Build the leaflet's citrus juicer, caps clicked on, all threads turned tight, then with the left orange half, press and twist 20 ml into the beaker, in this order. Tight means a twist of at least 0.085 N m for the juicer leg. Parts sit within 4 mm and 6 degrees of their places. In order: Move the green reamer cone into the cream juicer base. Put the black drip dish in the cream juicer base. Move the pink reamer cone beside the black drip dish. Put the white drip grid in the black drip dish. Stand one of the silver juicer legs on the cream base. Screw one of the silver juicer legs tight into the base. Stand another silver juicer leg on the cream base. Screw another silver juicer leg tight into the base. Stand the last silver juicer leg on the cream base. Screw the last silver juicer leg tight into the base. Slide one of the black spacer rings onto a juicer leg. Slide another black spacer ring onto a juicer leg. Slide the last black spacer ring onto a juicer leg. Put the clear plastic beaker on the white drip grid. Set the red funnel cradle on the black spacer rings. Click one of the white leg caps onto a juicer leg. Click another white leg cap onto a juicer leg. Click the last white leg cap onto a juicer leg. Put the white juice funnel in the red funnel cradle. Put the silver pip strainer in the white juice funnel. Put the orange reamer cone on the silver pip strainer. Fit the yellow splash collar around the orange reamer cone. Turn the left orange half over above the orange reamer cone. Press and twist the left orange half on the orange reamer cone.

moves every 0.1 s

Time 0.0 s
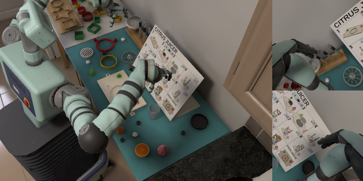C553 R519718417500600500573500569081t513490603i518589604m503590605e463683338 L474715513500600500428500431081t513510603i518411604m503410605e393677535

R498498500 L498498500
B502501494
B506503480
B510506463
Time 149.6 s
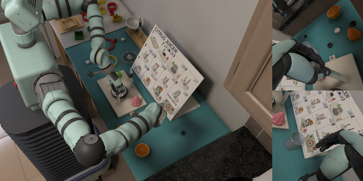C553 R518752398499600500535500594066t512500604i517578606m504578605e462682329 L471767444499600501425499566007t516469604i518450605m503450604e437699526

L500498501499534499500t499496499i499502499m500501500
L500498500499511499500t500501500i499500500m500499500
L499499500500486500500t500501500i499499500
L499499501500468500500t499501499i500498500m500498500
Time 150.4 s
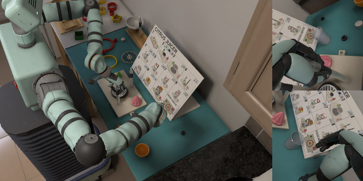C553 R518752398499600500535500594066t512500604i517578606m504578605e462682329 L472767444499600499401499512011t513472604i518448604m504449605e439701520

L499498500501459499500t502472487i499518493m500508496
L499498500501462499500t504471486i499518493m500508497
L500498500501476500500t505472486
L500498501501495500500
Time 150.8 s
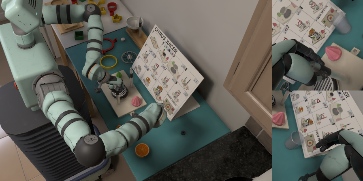C553 R518752397499600500535500594066t512500604i517578606m504578605e462682329 L472767443500600500405500469008t511471604i517450604m503451604e442699507

L499498501500521500500t506473487i499516493
L499499501500543500500t506476489i499514494m501505498e490511539
L499499502500553500500t505478491i500513495m501504498
L499499501500556500500t505480492i501511496
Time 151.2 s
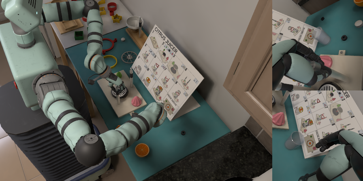C553 R518752398499600500535500594066t512500604i517578606m504578605e462682329 L471767444500600501405500531008t514471604i517449605m504451604e439702520

L498499500500556500500t503482493m500503499
L498499500500553500500t502487495i499508497m500502499e494480516
L499498500499534500500t500496499i499503499m500501500
L499498499498511500500t500501500i499500500m501500500
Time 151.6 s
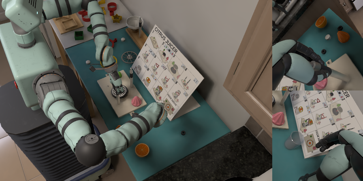C553 R518752398499600500535500594066t512500604i517578606m504578605e462682329 L472767444500600501439500579010t514472604i518448605m504451604e436696528

L498499500499486500500t499501500i500499500m500499500
L498499500500468500500t499501500i500498500m500497500
L499498500499460500500t500502500i500498500m500497500
L499498500499458499500t500496499i500502499m499500500
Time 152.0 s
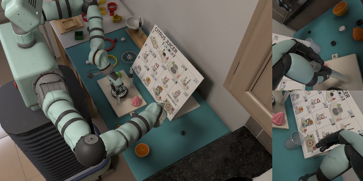C553 R518752398499600500535500594066t512500604i517578606m504578605e462682329 L471767444499600500410500543014t513474604i518446605m504448604e437701526

L499498499500458499500t501483495i500510497m500505499
L500498499500458500500t503473489i499517494m500509497e512497466
L500498500501457500500t504471486i499519492m500509496
L500498500501460499500
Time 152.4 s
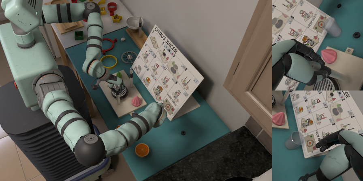C553 R518752397499600500535500594066t512500604i517578606m504578605e462682329 L471767444499600499402499482007t512470604i519450604m503451604e441701513

L500498500501476499500m501507497
L500498501501495499500t506474488i497515494
L500498501500521500500t506477490i497512495m501506498
L500499501500543500500t506479491i497511496m500505498e490511538
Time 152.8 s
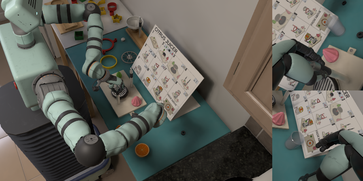C553 R518752397499600500535500594066t512500604i517578606m504578605e462682329 L471767443500600500400500491008t511470604i518450604m503451604e442700511

L499499501500553500500t506482492i499510496m500504498
L499499501500556500500t505484494i499509497m500503499
L499499500500556500500t503486495i499509497m501502500
L499499500499552500500t501489497i499507498m501501500
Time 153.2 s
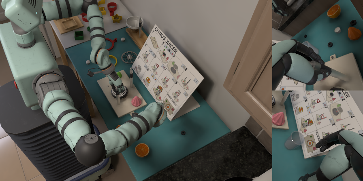C553 R518752398499600500535500594066t512500604i517578606m504578605e462682329 L471767444499600501425499567008t514470604i518448605m503451604e436701526

L499498500498533499500t500496499i500503499m500500499e498484506
L499498499499511499500t499500500i501500500m500500499
L498499500500486500500t500500499i500499500m499499500
L498499500499467500500t500501499i500498500m500498500
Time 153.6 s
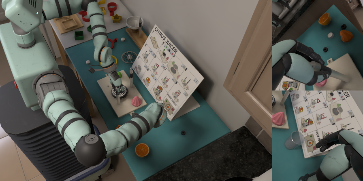C553 R518752397499600500535500594066t512500604i517578606m504578605e462682329 L471767444500600501427499569011t513472604i518447605m503450604e436698528

L499499500499460500500t500501499i500497500m500497500
L500498500500458500500t500496499i499503499m501500500
L500498499500458499500t501484495i499511497m501504499
L499498499500458499500t502474489i499518493m501509497
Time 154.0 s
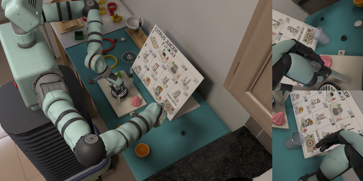C553 R518752398499600500535500594066t512500604i517578606m504578605e462682329 L471767444499600499401499513009t512471603i518449605m504450604e439702521

L499498500501458499500t504471486i499518492m500509497e511494463
L500498500501461499500
L500498500501475499500
Li500517493m501507497
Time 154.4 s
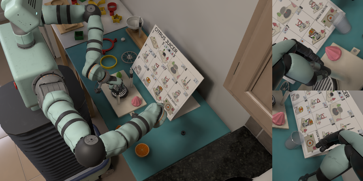C553 R518752397499600500535500594066t512500604i517578606m504578605e462682329 L472767443500600500405500468008t512470603i516449604m503451604e442700507

Lt505475488i501516494
Lt504477489i501515494m501506497
L500498501t503479491i500514495m500505498
Lt503480492i499512496
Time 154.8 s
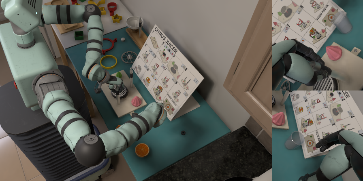C553 R518752398499600500535500594066t512500604i517578606m504578605e462682329 L471767443500600500405500468008t513470604i518449605m503451604e442699507

L500498501500503500500t502482493i499511496m500504498
L500498501500523500500t502483493i500510496m501503498
L499499501500544500500t502484494i500509496
L499499501499553500500t503485494i500508497m501502499e487508543
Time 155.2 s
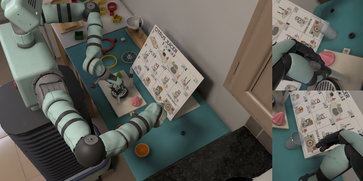C553 R518752398499600500535500594066t512500604i517578606m504578605e462682329 L471767444499600500401499511008t513470604i518449605m504450604e440703516

L499498501499555500500t503482493i499510496m500504498
L498499500500555500500t503479491i499513495m500505498
L499499500500552500500t502483493i499511496
L499498500498534499500t501495498i500504499m500502499
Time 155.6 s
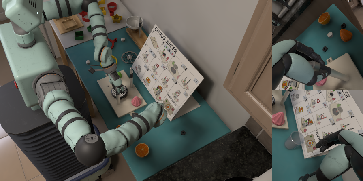C553 R518752398499600500535500594066t512500604i517578606m504578605e462682329 L471767444500600501436499577008t513470603i518449605m503451604e436699528

L499497500498510499500t500501500i500499500m500499500
L498498500500486500500t500501500i500498500m500498500
L499499499500468500500t500501500i500498500m501497500
L500498499499460500500t500502500i500498500
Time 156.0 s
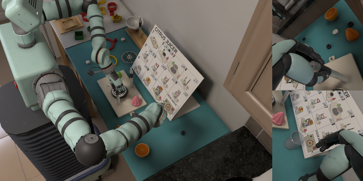C553 R518752398499600500535500594066t512500604i517578606m504578605e462681329 L472767444499600500418499557014t513473604i518446605m504448604e436701527

L499498500499457499500t500502501i499501501m500501501
L499498500500457499500i499503500m500503501e511502472
L500498500501458499500i499504500
L499498500501458500500t501493499i500504499m500501500
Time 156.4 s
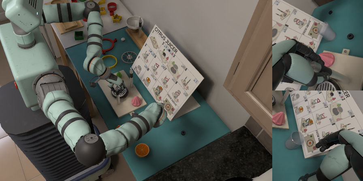C553 R518752397499600500535500594066t512500604i517578606m504578605e462681329 L472767444500600499400500497013t513475605i518448605m504450605e440703517

L499498500501461500500t502481494i500511496m500504498
L499498500501476499500t503472488i499517493m500507496
L499498500501495499500t504475488
L499498501500521499500t504477490m500508497
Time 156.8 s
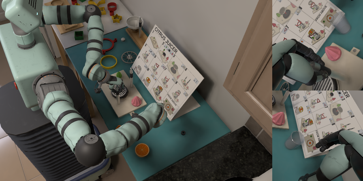C553 R518752397499600500535500594066t512500604i517578606m504578605e462681329 L472767443500600500403500475008t512471604i517450605m503451604e442701508

L499498502500543500500t504479491i499514494m500507497e490510538
L499498502500553500500t503480492i500513495
L498498501500555500500t502482493i500511496m501504498
L498499501500556500500t500485495i500510497m501503499e489491528
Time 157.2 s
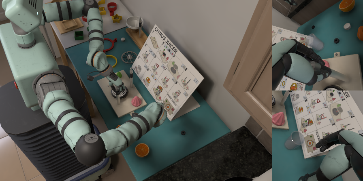C553 R518752398499600500535500594066t512500604i517578606m504578605e462681329 L471767444499600501413499550008t514471604i518449605m503451604e437704524

L498499501499553500500t500489497i499507498m501502499
L499498500498533499500t500496499i500503499m500502499
L499498500498510499500t500501500i500500499m499501500
L498498500500486500500t500501500i500499500m499499500
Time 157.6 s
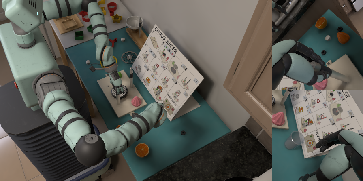C553 R518752398499600500535500594066t512500604i517578606m504578605e462681329 L471767444500600500437500577011t514473605i518448605m503451605e436699529

L498499500500468501500t500501500i500498500m500498500
L499499500500460500500t500502499i500498500m500498499
L500498500500458499500t500496499i500502500m501501500
L500498500500457499500t501486496i500509498m501505499
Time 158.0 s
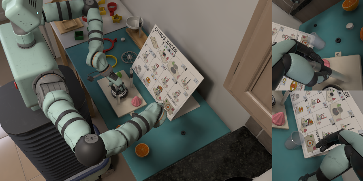C553 R518752398499600500535500594066t512500604i517578606m504578605e462681329 L472767444499600500404499529012t513473604i518447605m503449605e437703524

L499498500500457499500t502476491i499515495m501508498e511498468
L499498500500458499500t504470486i499519492m501509496
L500498500501461499500t504473487i499517492
L500498500501476499500t504476489i498515494m500507497
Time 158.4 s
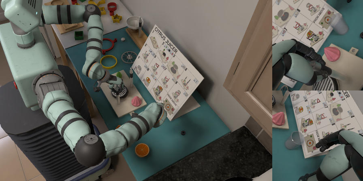C553 R518752397499600500535500594066t512500604i517578606m504578605e462682329 L472767444500600500404500471007t511471604i519450605m504451605e442702510

L500498500501495500500t504479491i497511495m500506497
L499498500500521500500t505482493i498509496m500505498
L499498501500543500500t505484494i500508497m500504498e490509537
L499498501500553500500t504486495i500507497
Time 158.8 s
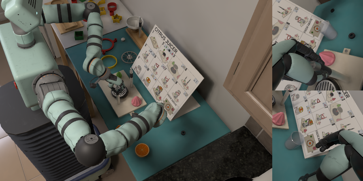C553 R518752398499600500535500594066t512500604i517578606m504578605e462682329 L471767444499600500401499511008t513471604i518449605m503451604e440703516

L499499500500555500500t503487496i499507498m500503499
L498499500500556500500
L498499500499552500500t501490497i500507498m500502499e494482517
L499498500498533499500t500497499i501503499m500501499
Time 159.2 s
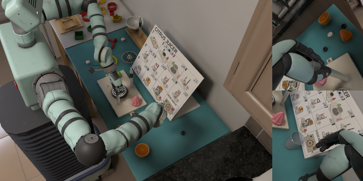C553 R518752398499600500535500594066t512500604i517578606m504578605e462682329 L472767444500600501436499577009t514471604i518448605m503451605e436700528

L499498499498510499500t500501500i501500500m500500499
L498499499500486500500t500501500i500499500m500499500
L498499500500468501500t500501500i500498500m500498501
L499498500499460500500t500502499i500497499m500497500
